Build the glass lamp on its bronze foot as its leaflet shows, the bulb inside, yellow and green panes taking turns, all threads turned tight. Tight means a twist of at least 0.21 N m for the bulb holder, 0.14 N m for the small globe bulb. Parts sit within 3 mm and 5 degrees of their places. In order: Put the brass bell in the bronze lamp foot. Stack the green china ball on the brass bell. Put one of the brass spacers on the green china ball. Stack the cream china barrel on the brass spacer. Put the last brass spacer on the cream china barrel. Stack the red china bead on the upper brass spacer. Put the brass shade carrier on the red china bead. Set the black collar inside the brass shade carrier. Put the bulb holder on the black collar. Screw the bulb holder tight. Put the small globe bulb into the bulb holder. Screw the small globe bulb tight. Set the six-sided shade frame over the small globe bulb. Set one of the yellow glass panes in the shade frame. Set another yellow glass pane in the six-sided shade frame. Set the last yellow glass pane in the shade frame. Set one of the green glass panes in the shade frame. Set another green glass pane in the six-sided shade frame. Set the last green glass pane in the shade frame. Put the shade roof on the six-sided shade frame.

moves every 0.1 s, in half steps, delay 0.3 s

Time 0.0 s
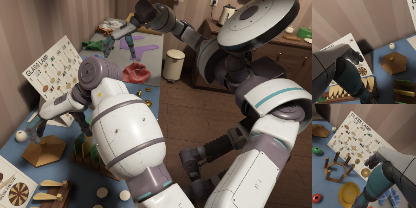C537 R467625506500600501402500479119t521486652i530630654m506630655e558613597 L444627364500600500598500520119t522514652i530370654m506370654e537617286

hold
R500496500 L500494500e498506504
R500484500e500486500 L500482500e494514512
R502468500e502472500 L502468500e493514520
R502454500e504454502 L502456502e493504524
R502444500500500502500e504438502 L502444502e491492526
R500442500e504434502 L500442500e491486526
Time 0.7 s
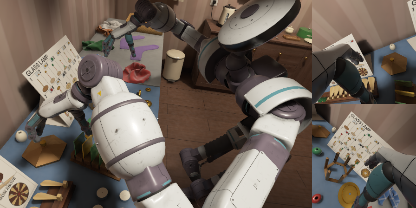C537 R467623506500600501402500479119t521486652i530630654m506630655e558612597 L444624364499600500598500520119t522514652i530370654m506370654e536618287

R500446500e504438502 L500448500e493482522
R498452500e504442502 L498454500e496478518
R500454500e506442502 L498454500e496476516
R500454500e506444502 L500454500e498476516
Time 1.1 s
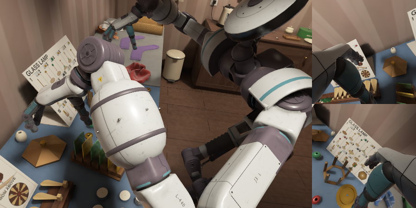C537 R467612506499600501402500479119t521486652i530630654m506630655e558600597 L445613364499600500598501520119t522514652i530370654m506370654e534617292

R500454500e506444502 L500454502e498474516
R500454500e506440502 L500454500e498474516
R500456500e506440502 L500456500e498476518
R500458500e506440502 L500460500e499482520
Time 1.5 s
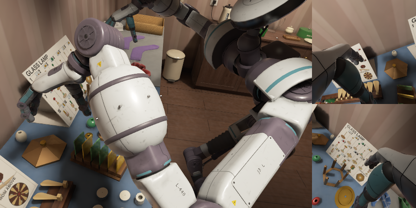C537 R467602506499600501402500479119t521486652i530630654m506630655e559588597 L444604364499600500598501520119t522514652i530370654m506370654e534612295

R498464500e506446502 L498468500e501486520
R498480500500500498500e504462500 L500484500e503498520
Re502484500 L500498500e499512520
hold
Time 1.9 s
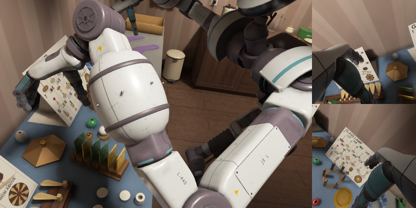C537 R467593506499600501402500479119t521486652i530630654m506630655e561575598 L444595364499600500598501520119t522514652i530370654m506370654e533608299

R500502500
R500498500
hold
hold
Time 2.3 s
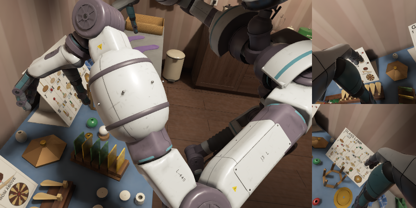C537 R467592506500600501402501479119t521486652i530630654m506630655e561570598 L444594364500600500598500521119t522514652i530370654m506370654e533609303

B499502498
B496506495
B492513490
B487519485
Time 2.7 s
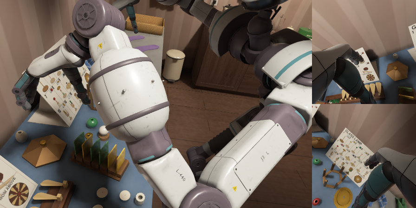C537 R467592506500600501402500479119t521486652i530630654m506630655e561571598 L444594364499600500598501521119t522514652i530370654m506370654e533609302

B483525480
B480530476
B479534473
B477536471
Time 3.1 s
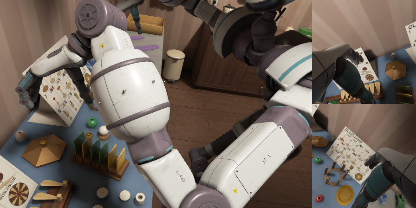C537 R474592506500600501402501482119t521486652i530630654m506630655e569571596 L446594366500600500598500517119t522514652i530370654m506370654e534609301

B476538470
B475539469
B475539469
B476538470
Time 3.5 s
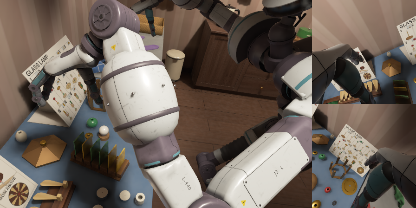C537 R491592506500600501401500490119t521486652i530630654m506630655e592571588 L453594367500600500600500510119t522514652i530370654m506370654e535609297

B478536472
B480532475
B482527478
B485522482
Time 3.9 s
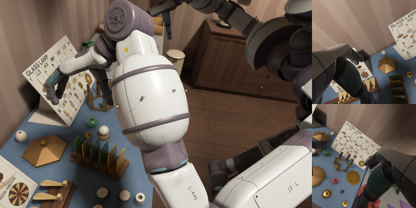C537 R511592504500600501400500499119t521486652i530630654m506630655e618571577 L461593369499600500600501501119t522514652i530370654m506370654e536609292

B489516486
B494510492
hold
hold
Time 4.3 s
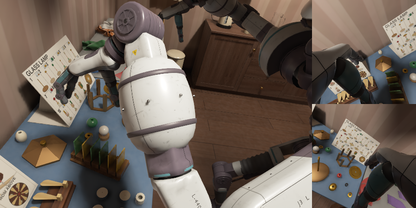C537 R524592501500600501400500504119t521486652i530630654m506630655e637571567 L466594369499600500600501495119t522514652i530370654m506370654e537609288

hold
hold
hold
hold
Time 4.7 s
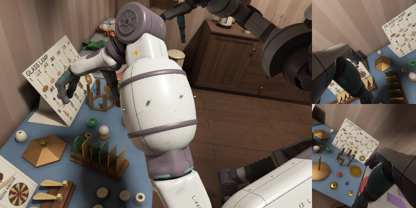C537 R525592501500600501400500505119t521486652i530630654m506630655e640571565 L467594370499600500600501495119t522514652i530370654m506370654e537609287

hold
hold
hold
hold
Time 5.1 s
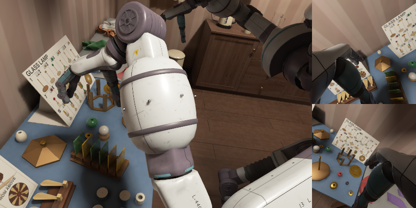C537 R526592501500600501400500505119t521486652i530630654m506630655e640571565 L467594370499600500600501495119t522514652i530370654m506370654e537609287

hold
hold
R500502500
R498504501499498498500
R498508499498496499500
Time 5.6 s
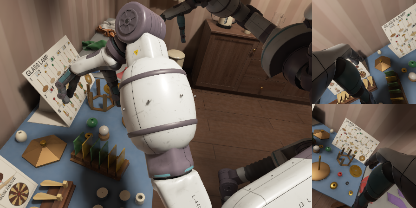C537 R526592501500600501400500505119t521486652i530630654m506630655e640571565 L467594370499600500600501495119t522514652i530370654m506370654e537609287

R498510499497496497500
R499514496497494497500e496508499
R497514497496494495500e496506501
R496516495494492495500e496510499
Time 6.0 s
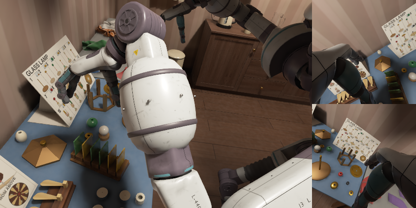C537 R525593501501600500400501504119t521486652i530630654m506630655e641570565 L467594370499600500600501495119t522514652i530370654m506370654e537608287

R495516497494492495500e496506499
R496524495494490493500e494510500
R494524493492488494500e491512498
R492522494492488494500e494506500
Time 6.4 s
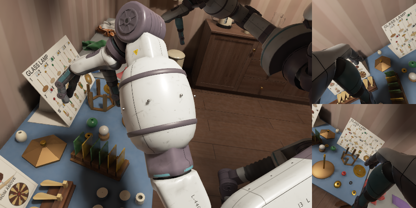C537 R525596500505600497400505499119t521486652i530630654m506630655e640572565 L467593370499600500600501495119t522514652i530370654m506370654e537609287

R493528492492488494500e494508500
R491528492492488494500e492508500
R491528490490486495500e494506500
R491528490490486495500e489506499
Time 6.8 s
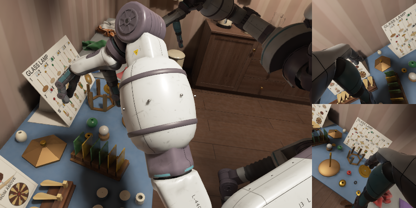C537 R524601499510599493401509491119t521486652i530630654m506630655e639573565 L467594370499600500600501495119t522514652i530370654m506370654e537608287

R491530490488486495500e494506500
R488530489488484495500e490506501
R488530489489484497500e487506498
R488530487489486497500e492504500
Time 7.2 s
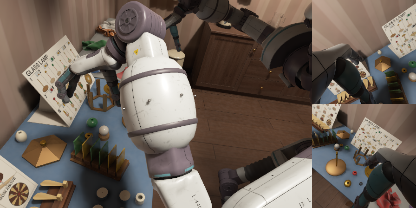C537 R523607496515598488403512480119t521486652i530630654m506630655e637575565 L467594370499600500600501495119t522514652i530370654m506370654e537608287

R486530489489486497500e487502500
R486528489487486498500e485504498
R485528490487488500500e489506499
R486528489487488500500e489504499
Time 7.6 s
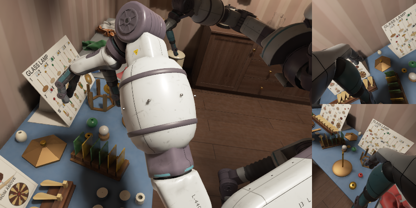C537 R521613494519596482406513469119t521486652i530630654m506630655e634577565 L467593370499600500600501495119t522514652i530370654m506370654e537608287

R487528491489488499500e487500500
R485526492490490501500e485498498
R483524492490490501500e487498500
R484526494490490503500e485498498
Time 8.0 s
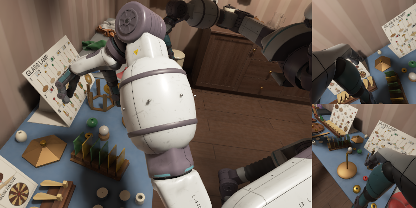C537 R518619491522594476409511459119t521486652i530630654m506630655e631578564 L467594370499600500600501495119t522514652i530370654m506370654e537608287

R484524496492492502500e485498498
R485522498492494502500e489496499
R485520498492494502500e489496499
R485520500492494502500e489496499
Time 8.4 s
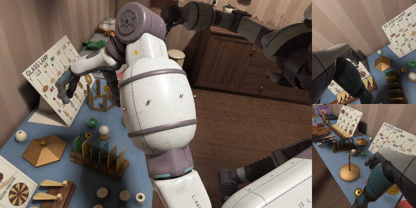C537 R515624490523593471413507452119t521486652i530630654m506630655e628578564 L467594370499600500600501495119t522514652i530370654m506370654e537609287

R485520500494496502500e489496499
R486518502495496504500e489492499
R486516502e494494500
R487514504497498503500e494496500
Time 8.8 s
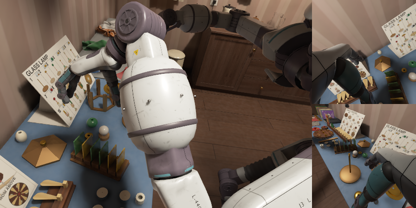C537 R512628489524591467415503448119t521486652i530630654m506630655e625577564 L467594370499600500600501495119t522514652i530370654m506370654e537608287

R490512503496498501500e491498498
R491512505497498503500e491494498
R491508505e496496499
R493508504499500502500e496498499
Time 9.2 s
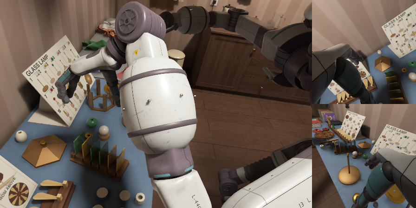C537 R509631490523591465416500446119t521486652i530630654m506630655e623576563 L467594370499600500600501495119t522514652i530370654m506370654e537608287

R494508502e498496501
R496506501
R497502503
R499500502
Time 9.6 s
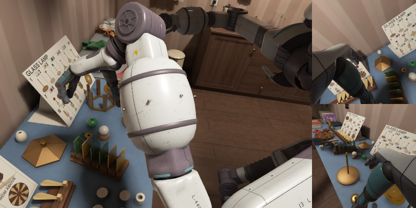C537 R508633491522591464416498446119t521486652i530630654m506630655e622576563 L467594370499600500600501495119t522514652i530370654m506370654e537609287

hold
hold
hold
hold
Ri498500500m500484500
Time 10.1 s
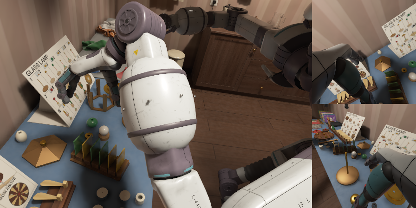C537 R507634491522591464416498446119t521486652i530630654m506630655e622575563 L467594370499600500600501495119t522514652i530370654m506370654e537609287

Ri495500500m500452488
Ri493500499m502432459
Ri494500499m503447443
R500500500498498501500m503476455
hold
R500500500500500500500m500499494
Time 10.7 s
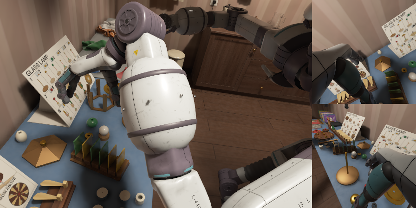C537 R507634491522591464416498446097t521486652i525629653m506578639e622575563 L467594370499600500600501495119t522514652i530370654m506370654e537609287

hold
hold
R500476500t500503501i500490502
R500450500t500507501i500486502
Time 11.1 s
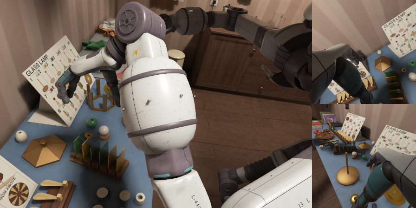C537 R507634491522591463416498445085t521486652i522629653m509555594e622575563 L467594370499600500600501495119t522514652i530370654m506370654e537609287

R500416500t500509501i500485501
R502398499t500510500i500488500
R500384500t500510500i500490500
R500384500t500510500i500490495e494478500
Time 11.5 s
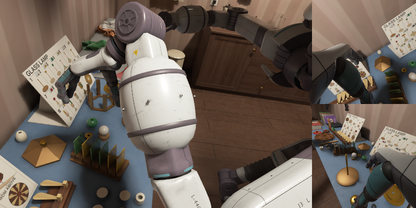C537 R507629491521591463416498445077t522490653i522620654m508554593e622574563 L467594370499600500600501495119t522514652i530370654m506370654e537609287

R500384500t500511500i501490490e487476498
R500382500t500510499i502491485e482474497
R500384500t500510494i501496492
R500382500500498500500t501511486i501496492
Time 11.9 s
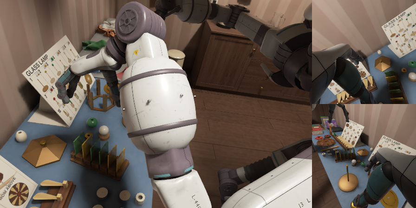C537 R507607491521591464416498446056t522503653i522604653m508554593e622571563 L467594370499600500600501495119t522514652i530370654m506370654e537609287

R500384500t502510482i501497495
R500396500t501510496i501494496m500500499
R498456499t499497503i500500498
R496526499t500500496
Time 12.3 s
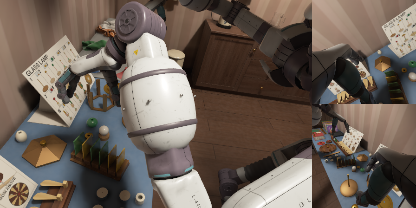C537 R507583491521591464416498445037t523517647i524594639m508554593e618567562 L467594370499600500600501495119t522514652i530370654m506370654e537608287

R496584499t501500493i500502500
R498608501m500500501e525520507
R498618501t500500497e527518507
R500618500498500501500e525518505
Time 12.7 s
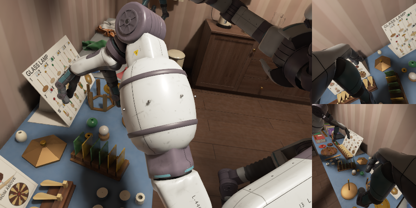C537 R507573491521591464416498445031t523522640i525592635m508554592e615565562 L467594370499600500600501495119t522514652i530370654m506370654e537609287

R500618500t500500499e520518504
R498618501
R498616501
R498618501
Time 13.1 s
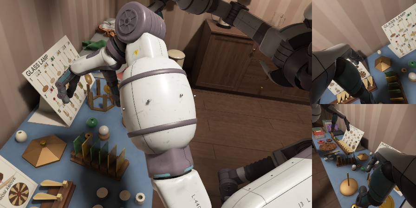C537 R506596491522591464417498445029t524524633i525592635m508554593e619569563 L467594370499600500600501495119t522514652i530370654m506370654e537608287

R500618500
R500616500
R499616498e493518498
R498616499e489516497
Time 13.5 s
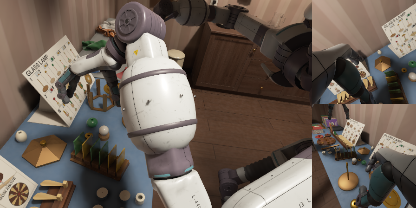C537 R506619491522590463417498445029t524524633i525592635m508554593e621573563 L467594370499600500600501495119t522514652i530370654m506370654e537609287

R498616501
R498618501
R500616500
R500610500
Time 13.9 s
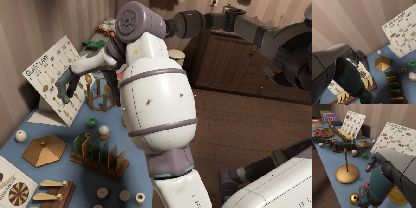C537 R506643490522590463417497444029t524524633i525592635m508554593e619577563 L467594370499600500600501495119t522514652i530370654m506370654e537608287

R500588500e481520493
R498564501
R498532501
hold
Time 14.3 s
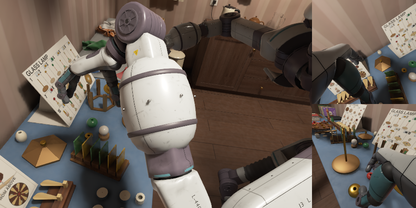C537 R506666491522590463417497444029t524524633i525592635m508554593e615583561 L467594370499600500600501495119t522514652i530370654m506370654e537608287

hold
hold
hold
R508510491
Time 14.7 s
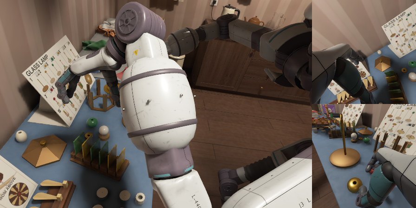C537 R506675491522590463417497444029t524524633i525592635m508554593e613586560 L467594370499600500600501495119t522514652i530370654m506370654e537608287

R517522480
R525534472500502500500
R523536472
R519538480
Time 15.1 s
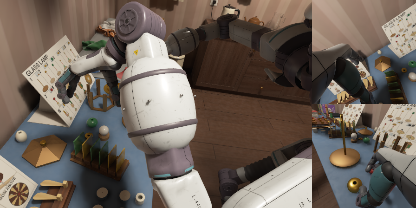C537 R506675490522590463417497444029t524524633i525592635m508554593e613585560 L467594370499600500600501495119t522514652i530370654m506370654e537608287

R509534489
R503530495
R501526498
R500516500
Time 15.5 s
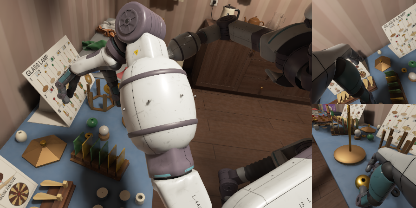C537 R511682485521590463416497445029t524524633i525592635m508554593e614587560 L467594370499600500600501495119t522514652i530370654m506370654e537608287

hold
hold
R502510499500500500500t498499502
hold
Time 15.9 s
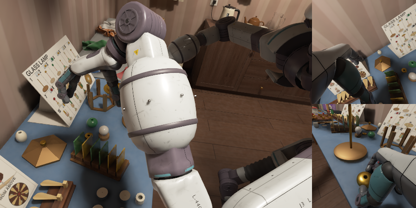C537 R511686484521590463416497445029t525524632i525593635m508554593e613589560 L467593370499600500600501494119t522514652i530370654m506370654e537608287

hold
Ri499500500
Rt499505500i500494499m500500498
Rt500512498i502488496m500499496
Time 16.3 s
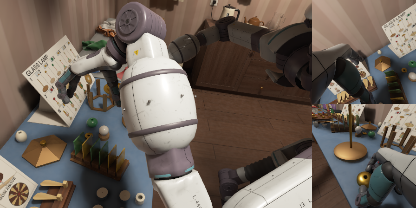C537 R511686484522591464416498445029t525524632i525593635m508554593e612589560 L467594370499600500600501495119t522514652i530370654m506370654e537608287

Rt501518496i503483494
Rt500517496m500500496
R499510498t500518496i502483495m500500496
Rm500500496
Rm500500496
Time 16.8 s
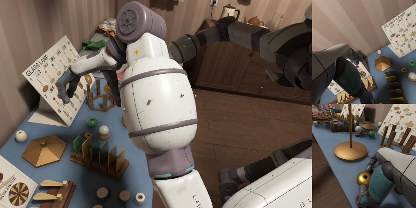C537 R511686485522591464416498445026t526525632i525591634m508554590e613589560 L467594370499600500600501495119t522514652i530370654m506370654e537608287

Ri503483494m500500496
hold
Rm500500496
hold
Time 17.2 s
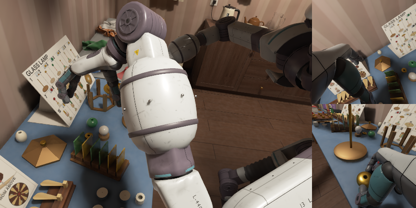C537 R511686485522591464416498445026t526526633i525591635m508554585e613589560 L467593370499600500600501495119t522514652i530370654m506370654e537608287

R501510498
R501500498m500502499
R501488498
R499472496
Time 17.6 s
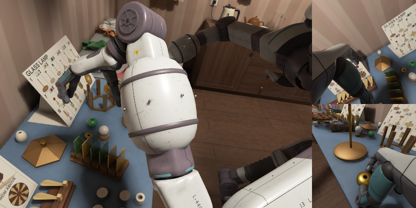C537 R511686485522591464416498445026t526525633i525591635m509554580e613589560 L467593370499600500600501495119t522514652i530370654m506370654e537608287

R497454497499502502500
R495430491501508502500e515468508
R494410485500512500500
R489396478500516500500
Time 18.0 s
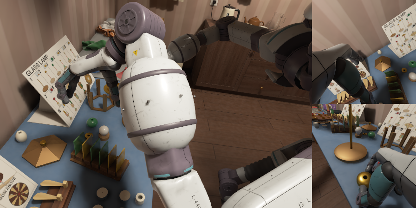C537 R511684484522591464416498445027t525526634i525590635m508556579e613588560 L467594370500600500600500495119t522514652i530370654m506370654e537608287

R489396476498516501500
R488396472498518501500
R484400467499518498500
R478406454499518498500
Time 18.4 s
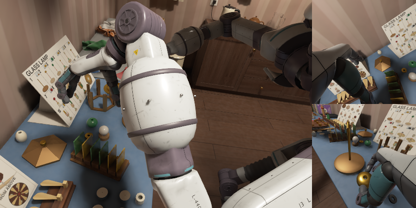C537 R510668482518591462412498452027t524526634i525590635m508556579e617582562 L467594370499600500600501495119t522514652i530370654m506370654e537608287

R471414444500518500500e474482495
R463430432500518500500e455484490
R459446427500516500500
R464462434500514500500
